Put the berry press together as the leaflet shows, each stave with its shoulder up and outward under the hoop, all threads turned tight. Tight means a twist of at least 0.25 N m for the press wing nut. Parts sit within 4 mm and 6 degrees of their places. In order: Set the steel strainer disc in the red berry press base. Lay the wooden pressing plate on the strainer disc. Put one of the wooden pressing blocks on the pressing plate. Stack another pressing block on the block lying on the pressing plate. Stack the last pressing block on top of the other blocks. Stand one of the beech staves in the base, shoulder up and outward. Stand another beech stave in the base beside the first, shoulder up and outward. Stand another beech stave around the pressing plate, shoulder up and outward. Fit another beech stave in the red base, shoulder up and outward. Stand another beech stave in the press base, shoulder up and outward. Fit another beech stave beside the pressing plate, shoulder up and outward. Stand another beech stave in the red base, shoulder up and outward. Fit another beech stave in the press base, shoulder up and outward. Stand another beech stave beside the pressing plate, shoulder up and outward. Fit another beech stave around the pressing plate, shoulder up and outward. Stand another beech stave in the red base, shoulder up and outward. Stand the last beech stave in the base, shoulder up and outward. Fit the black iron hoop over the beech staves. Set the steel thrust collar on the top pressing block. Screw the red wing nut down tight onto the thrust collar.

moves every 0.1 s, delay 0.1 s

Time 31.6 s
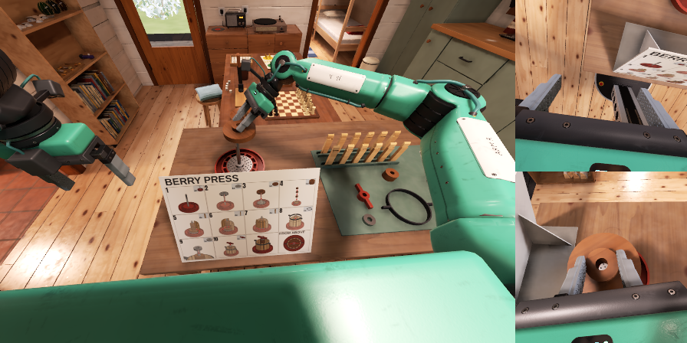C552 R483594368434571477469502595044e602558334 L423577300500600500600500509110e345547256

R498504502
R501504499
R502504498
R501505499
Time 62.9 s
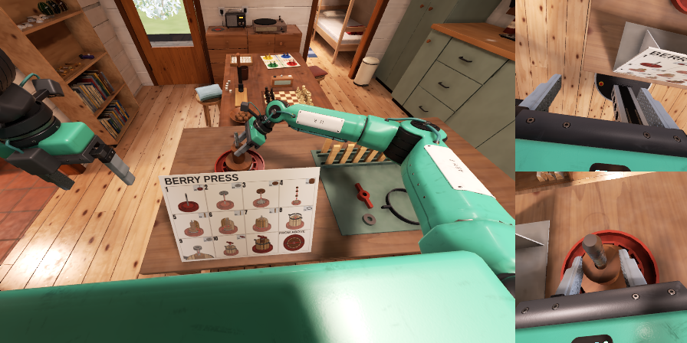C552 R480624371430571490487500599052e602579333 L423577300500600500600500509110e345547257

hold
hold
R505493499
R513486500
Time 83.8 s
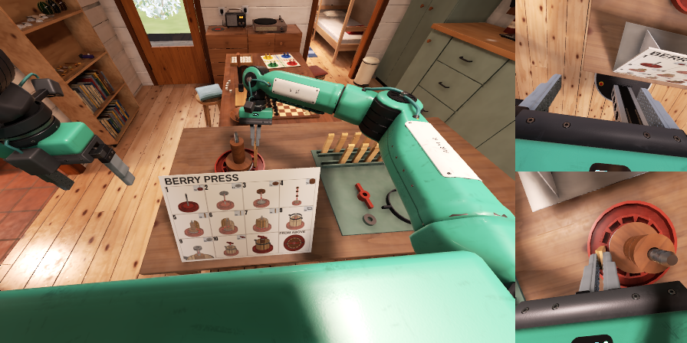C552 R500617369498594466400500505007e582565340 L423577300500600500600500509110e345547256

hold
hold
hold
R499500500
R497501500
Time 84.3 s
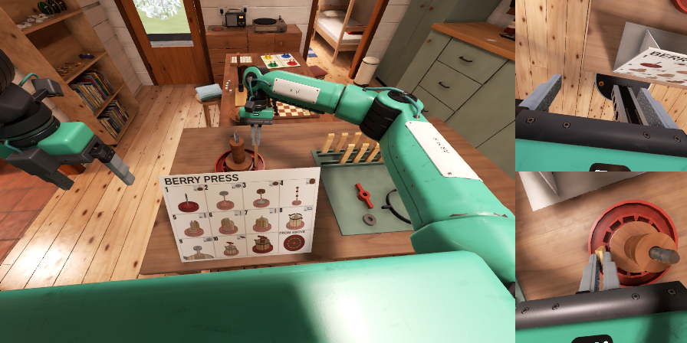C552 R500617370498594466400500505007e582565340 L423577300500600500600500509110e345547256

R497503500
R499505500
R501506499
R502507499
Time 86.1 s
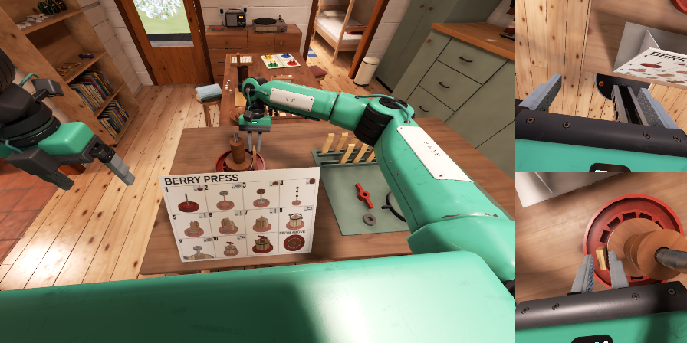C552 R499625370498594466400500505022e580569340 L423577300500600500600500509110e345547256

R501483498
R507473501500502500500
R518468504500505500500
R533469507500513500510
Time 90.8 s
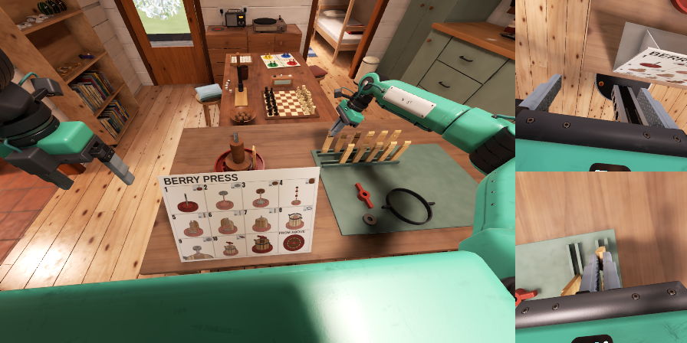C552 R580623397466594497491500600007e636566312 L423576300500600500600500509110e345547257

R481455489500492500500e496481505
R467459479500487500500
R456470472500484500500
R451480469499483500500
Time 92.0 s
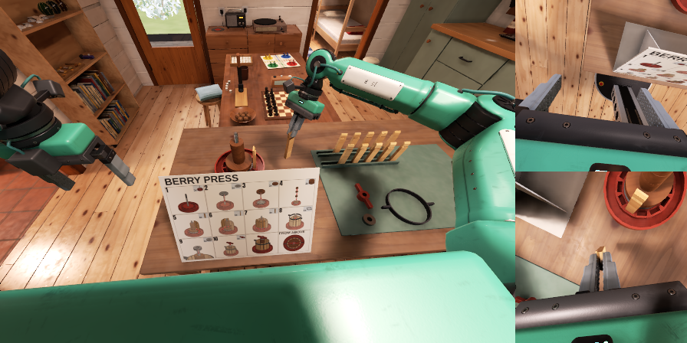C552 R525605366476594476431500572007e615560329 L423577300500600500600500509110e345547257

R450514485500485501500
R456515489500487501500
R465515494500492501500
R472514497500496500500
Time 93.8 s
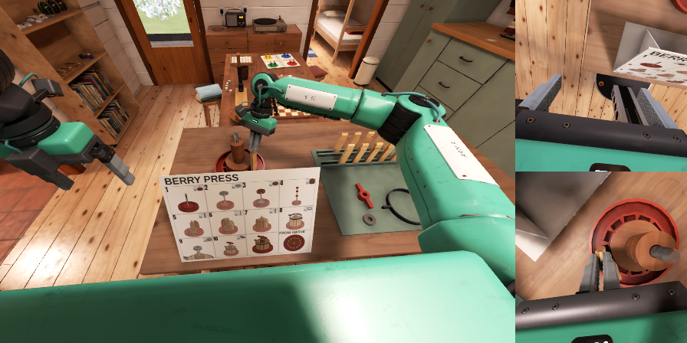C552 R497617361482594471416501554007e592566337 L423577300500600500600500509110e345547256

R496504501
R499505500
R501506499
R502507499
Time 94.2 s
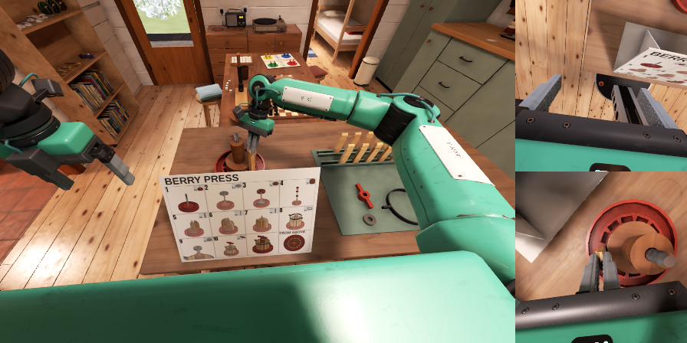C552 R496619362482594471416501554007e591567338 L423577300500600500600500509110e345547256

R502508500
R501509499
R501509499
R501507499
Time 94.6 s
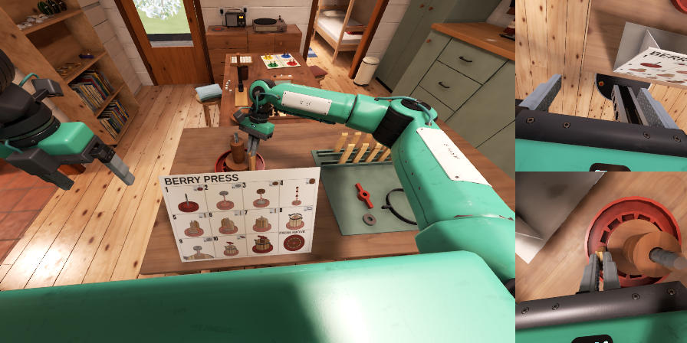C552 R496623362482594471416501554007e591569338 L423577300500600500600500509110e345547256

R501504499
R501502499
hold
hold
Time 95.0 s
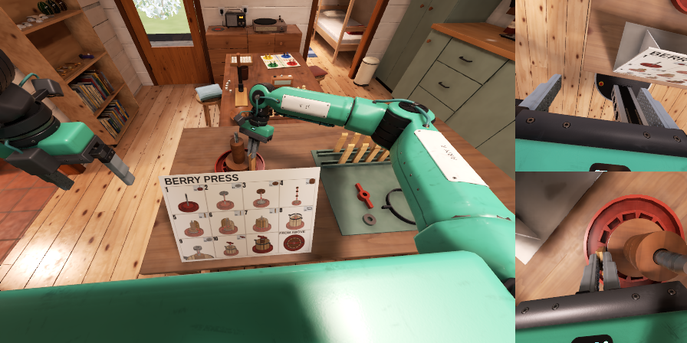C552 R496625362482594471416501554007e591570338 L423577300500600500600500509110e345547257

hold
R501501499500499500515
hold
hold
hold
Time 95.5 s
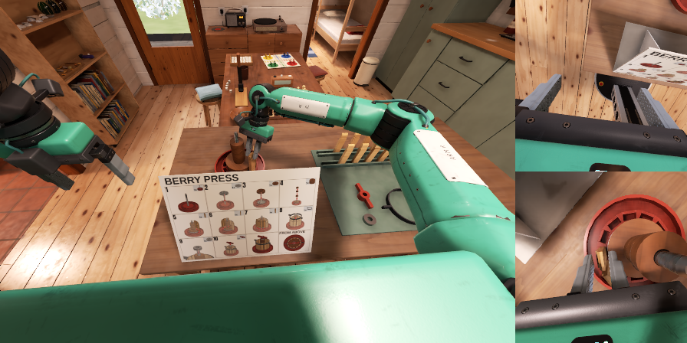C552 R496625362482594471415501553022e591570338 L423577300500600500600500509110e345547256

R501493499
R501483499
R507472501501501501500e505485500
R518465504501503501500e515482497
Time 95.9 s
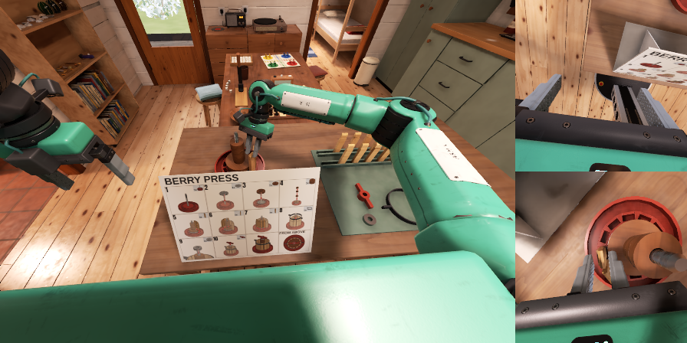C552 R497619362482594471416500554022e592567337 L423577300500600500600500509110e345547256

R532464508500508500510e526480493
R545467510499513500500
R555473511500517500500
R561481510500519501500
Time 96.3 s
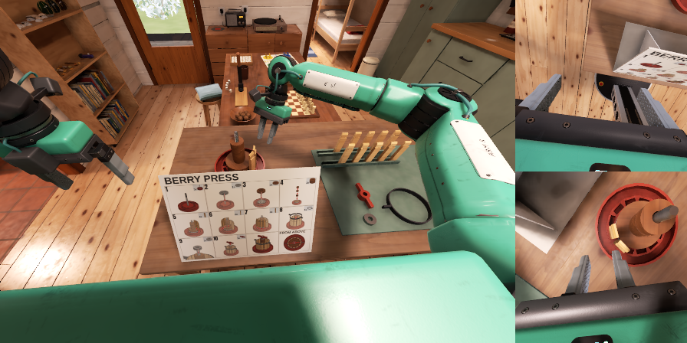C552 R511606366478594474424500565032e602560335 L423576300500600500600500509110e345547257

R563490509500520501500
R563497508500519500500
R563502508500518499500
R563506508500518500500e539501469
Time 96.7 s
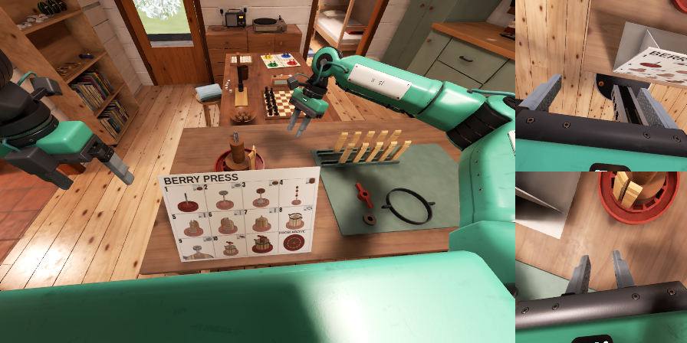C552 R540603371470594483448499585032e627560320 L423576300500600500600500509110e345547257

R563509507500517500500e536500468
R563512507500516500500
R562514507500516499500
R560515507500516499500
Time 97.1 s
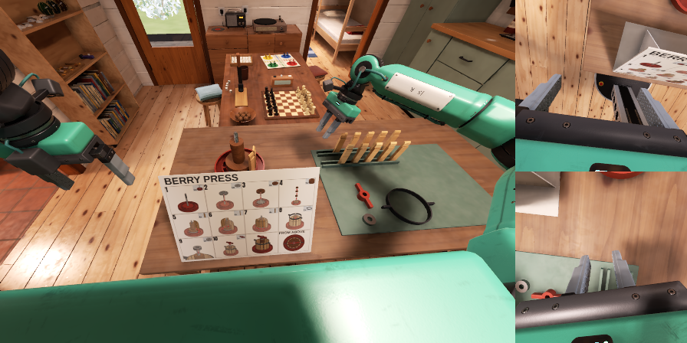C552 R566609375467594490470499596032e642561306 L423577300500600500600500509110e345547257

R556516507500514499500
R551516507500512499500
R543515506500509500500
R536513505500506500500
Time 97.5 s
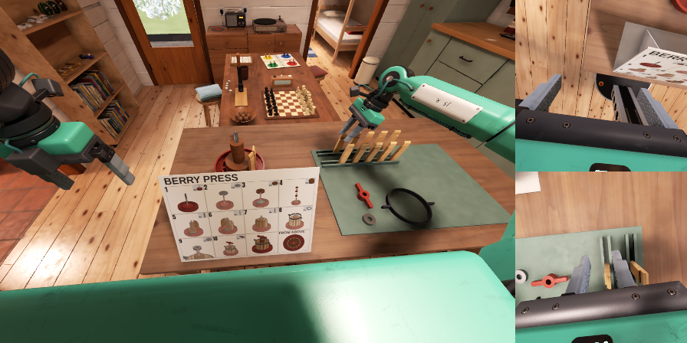C552 R587616379466594496488500599032e649564297 L423577300500600500600500509110e344547257

R527509505
R519507504500502499500
R511504502
R505501500
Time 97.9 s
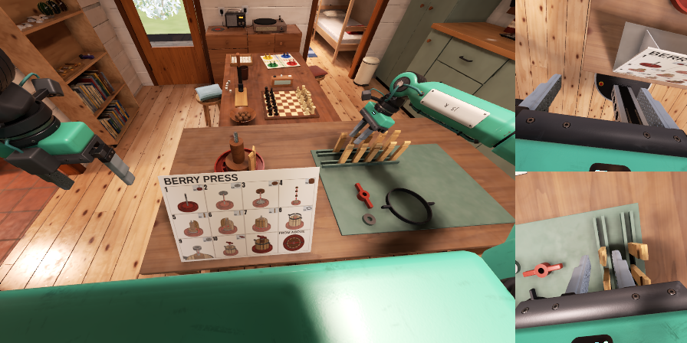C552 R596619381466594497492500600032e650565295 L423577300500600500600500509110e344547257

hold
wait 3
R499499499
R498499499
hold
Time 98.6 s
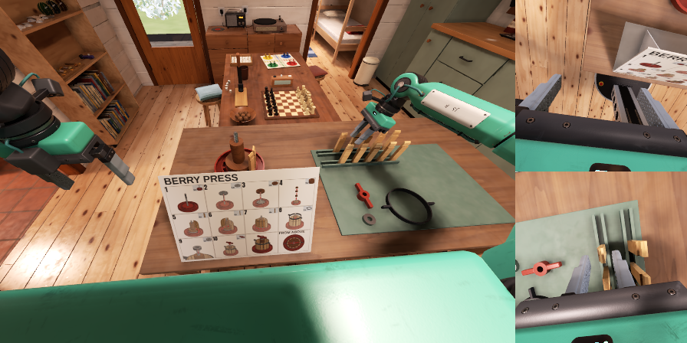C552 R597619381466594497492500600032e650565295 L423577300500600500600500509110e345547257

hold
hold
R500505499e499497502
R500511499501500501494e499500502
R500513500
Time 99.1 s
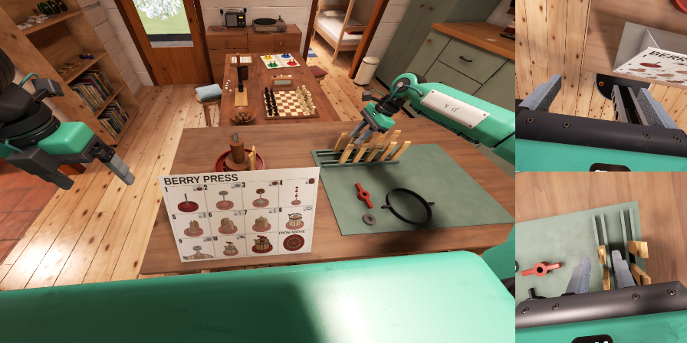C552 R596621381466594497492500600031e650564295 L423576300500600500600500509110e345547257

R501515499500500500496
R500513499
R500510499
R500506499
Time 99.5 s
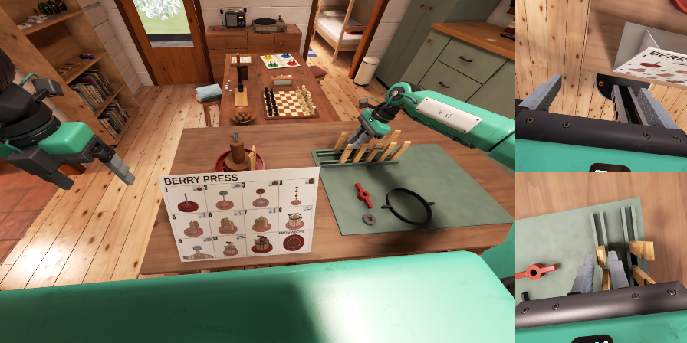C552 R596627381466594497491500600022e649566295 L423577300500600500600500509110e345547257

R500503499500500500478
hold
hold
hold
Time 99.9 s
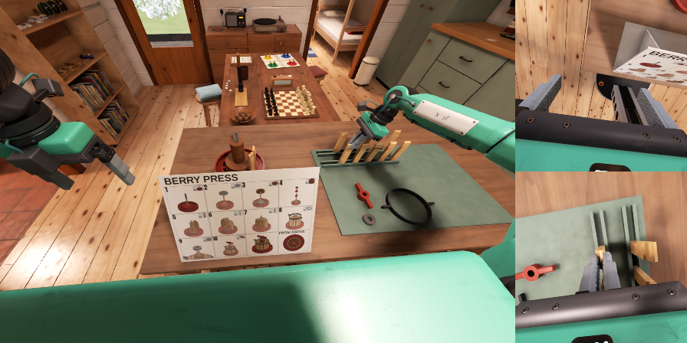C552 R597628381466594497491500600007e649567295 L423577300500600500600500509110e345547257

R499498500
R499488499
R499476499
R497462499
R492453498501499500500
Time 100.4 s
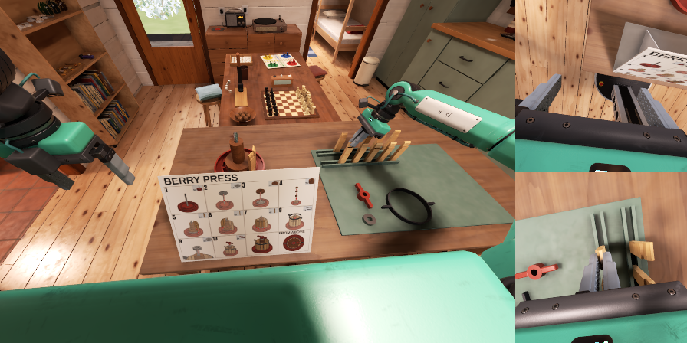C552 R596622381466594497492500600007e650564295 L423577300500600500600500509110e344547257

R479448493501497500500
R465451489500495500500
R451462485500494500500e490487514
R443474483500494501500e488488517
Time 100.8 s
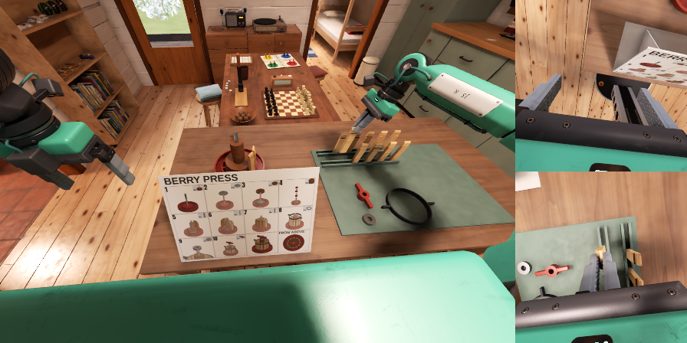C552 R586602378466594496487499599007e648559298 L423577300500600500600500509110e344547257

R439485481499494501500
R438493480499494501500
R437500480500493500500
R437504481500493500500
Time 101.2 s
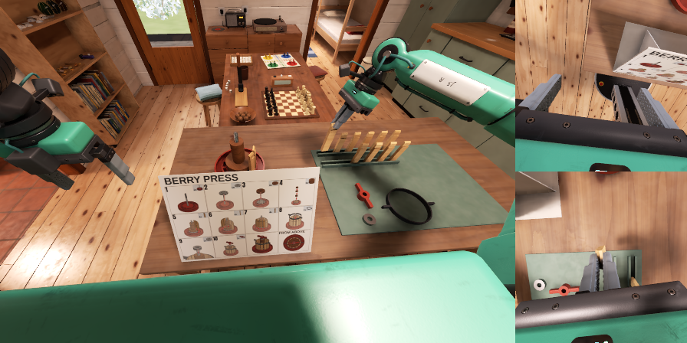C552 R564597371466594493479500598007e643557304 L423577300500600500600500509110e345547257

R437507481500493501500
R437510481500493501500e470502529
R438512481500493501500e466502530
R438513481501493500500e463504530
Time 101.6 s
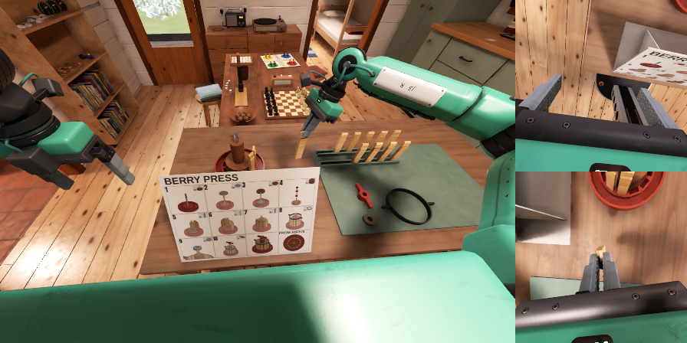C552 R537600363467594489469500595007e632558316 L423577300500600500600500509110e345547257

R439516483500493500500e460506529
R441518484500492500500e456506529
R445518488500493501500
R451517491500495501500
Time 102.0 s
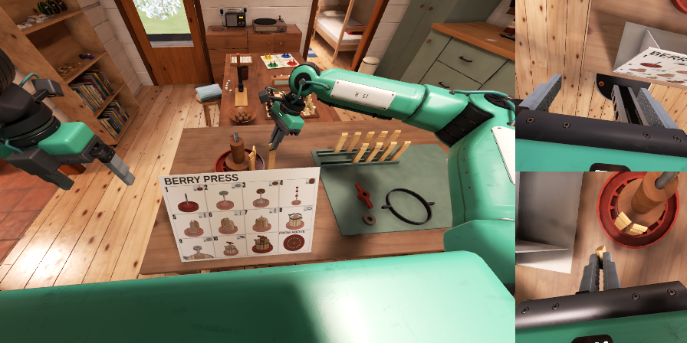C552 R508608355469594485457500590007e611560330 L423577300500600500600500509110e345547257

R460516495
R469514499501499500500
R480512503
R489509505
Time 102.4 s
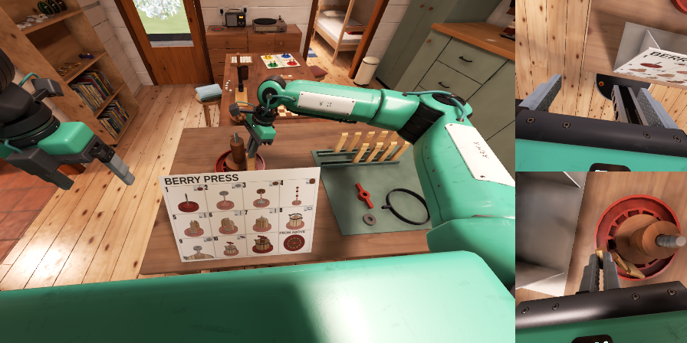C552 R492615353470594485454500589007e598564336 L423577300500600500600500509110e345547257

R497504504500500501500
hold
hold
hold
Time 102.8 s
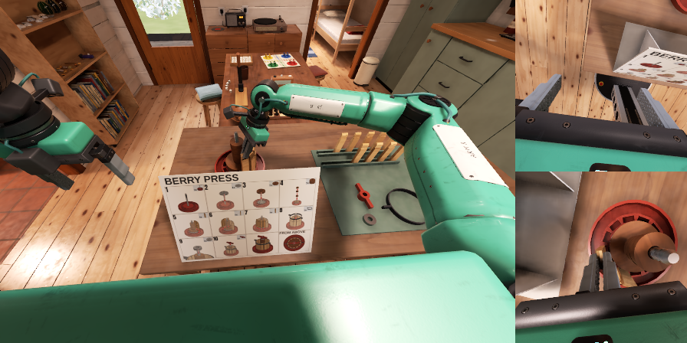C552 R490617355469594485454500589007e597565336 L423577300500600500600500509110e345547257

hold
hold
R502500499
hold
hold
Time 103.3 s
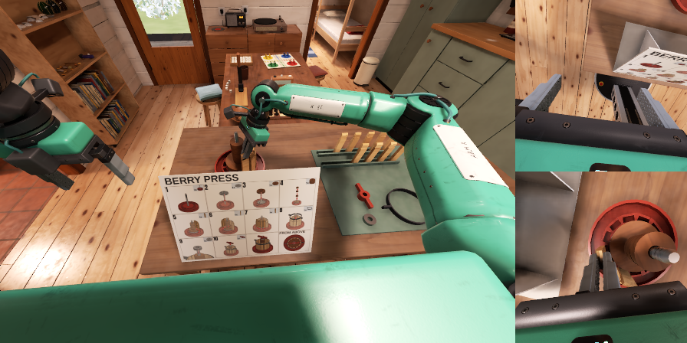C552 R490617355469594485454500589007e598565336 L423577300500600500600500509110e345547257

hold
R501500502
R500501504
R500503503
R501505501
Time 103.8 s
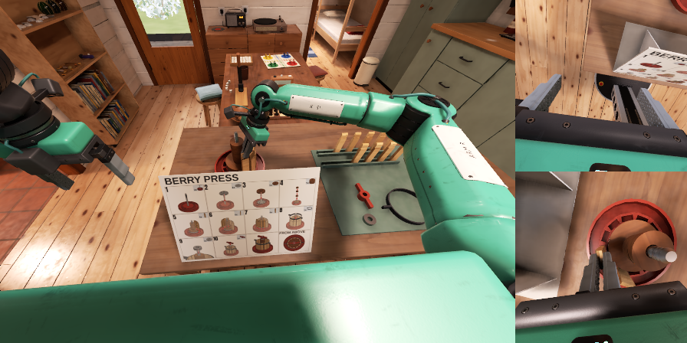C552 R490617356469594484454500589007e597565336 L423577300500600500600500509110e345547257

R501507499
R501507499
R501508499
R501509499
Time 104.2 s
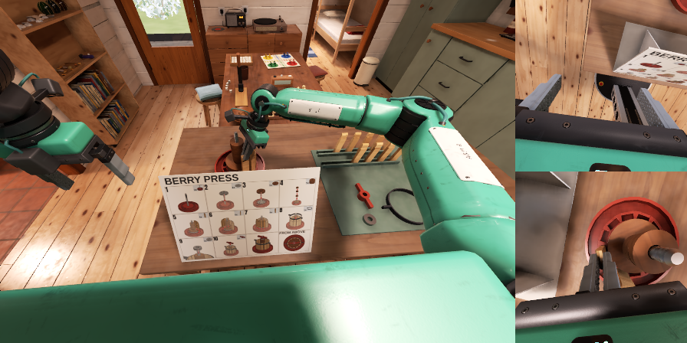C552 R490621356469594484454500589007e597567336 L423577300500600500600500509110e345547257

R501509499
R501507499
R501504499
R501502499
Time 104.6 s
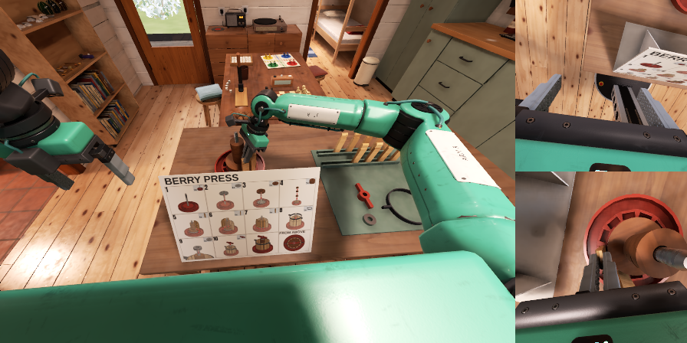C552 R490624356469594484454500589007e597569336 L423577300500600500600500509110e345547257

hold
hold
R501501499500500500515
hold
hold
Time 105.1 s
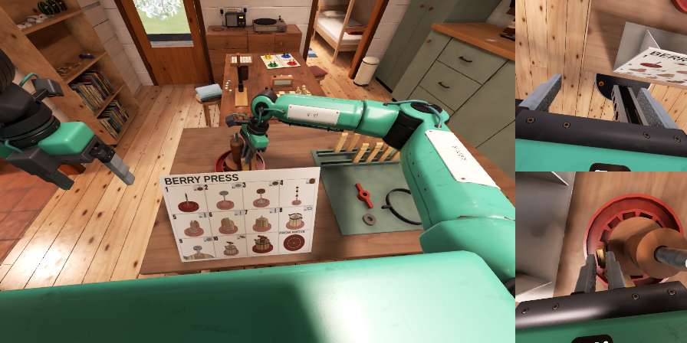C552 R490625356469594484454500589022e597569336 L423577300500600500600500509110e345547257

hold
R501497499
R501488499
R504477500
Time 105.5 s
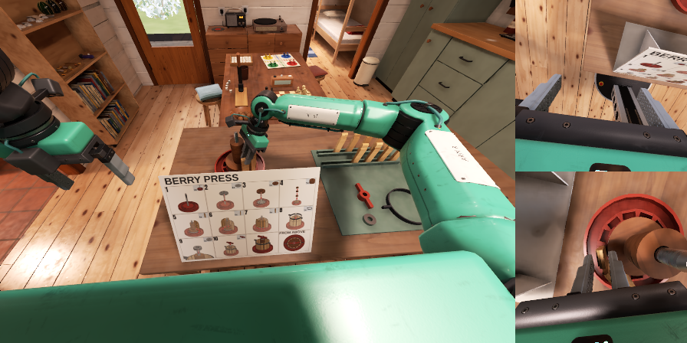C552 R490623356469594484454500589022e597568336 L423577300500600500600500509110e345547257

R517472506
R532473514500501500510e521486493
R548479521500504500500e531489488
R557486524500506500500e538493483
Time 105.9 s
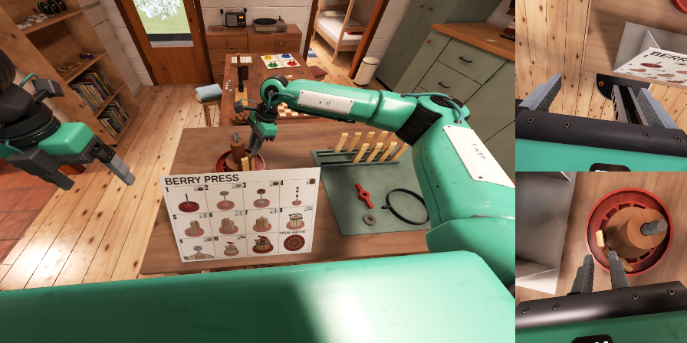C552 R499614361469594485455499589031e602565334 L423577300500600500600500509110e345547257

R561493524500506499500e538497481
R561496524500506499500e534498481
R561500524500507499500e531500481
R562501524500507499500
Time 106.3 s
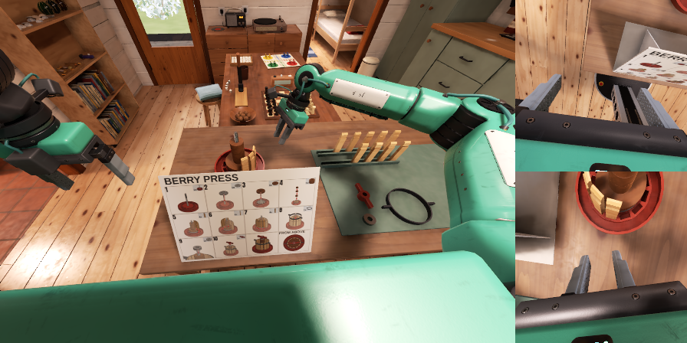C552 R527611373468594489465500594032e621561324 L423576300500600500600500509110e345547257

R562503523500507499500
R562504523500507500500
R562505522500508500500
R562505522500508500500
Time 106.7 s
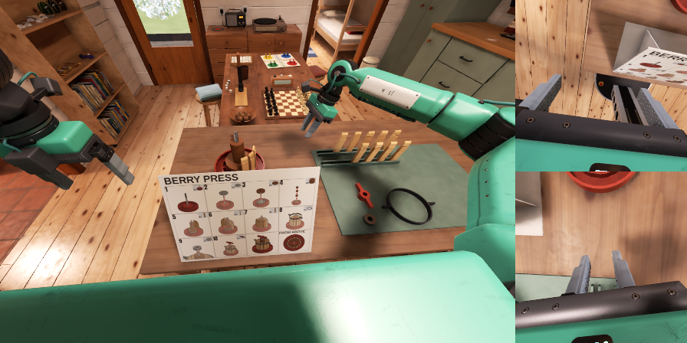C552 R550612382467594491474500597032e629562318 L423576300500600500600500509110e345547257

R561506522500508500500e513500488
R560507521500508500500e511500489
R556507518500508500500e508502492
R550507515500507500500e506504493
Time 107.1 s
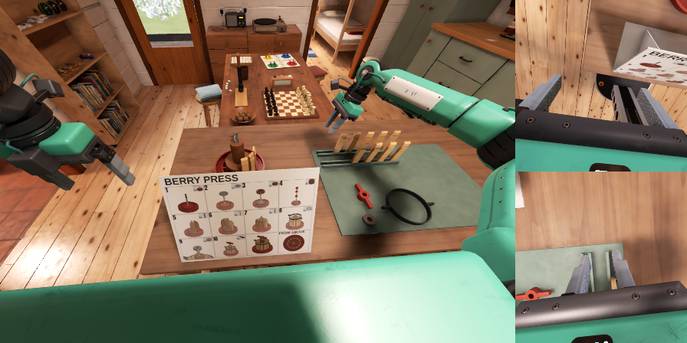C552 R578616393466594495487500599032e637564311 L423577300500600500600500509110e345547257

R542506512e503503496
R534505509501502499500e501501499
R525504506
R518502503500501499500
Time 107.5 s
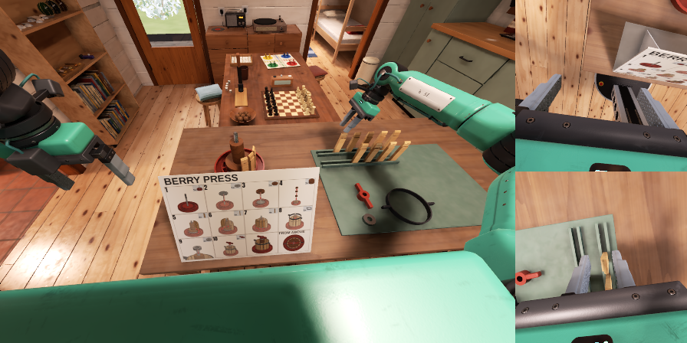C552 R593619398466594497491500600032e639564309 L423577300500600500600500509110e345547257

R510501501
hold
hold
hold
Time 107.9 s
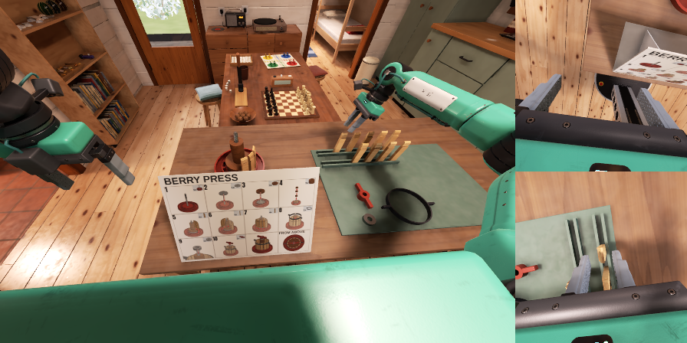C552 R595619398466594497491500600032e639565309 L423577300500600500600500509110e345547257

hold
hold
R499499498
R498499498
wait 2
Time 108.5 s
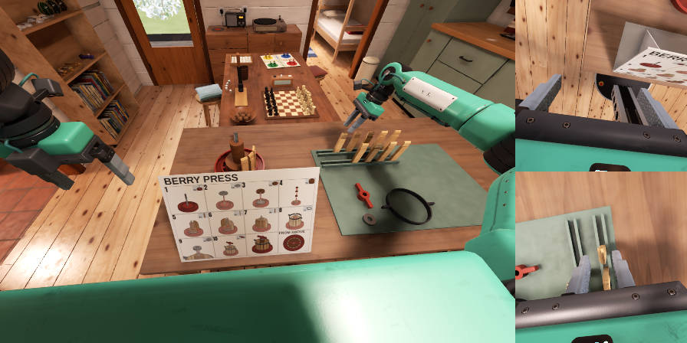C552 R595619398466594497491500600032e639565309 L423577300500600500600500509110e345547257

hold
R501505499
R501511499501501501494
R500515499
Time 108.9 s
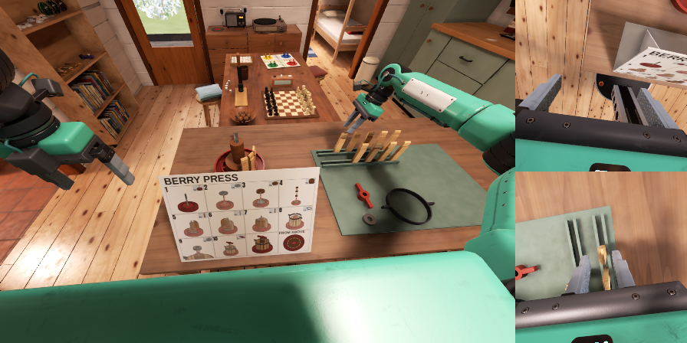C552 R595621398466594497492500600031e639565309 L423577300500600500600500509110e345547257

R500515499500500500496
R500513499
R500511499500500500500
R500507499
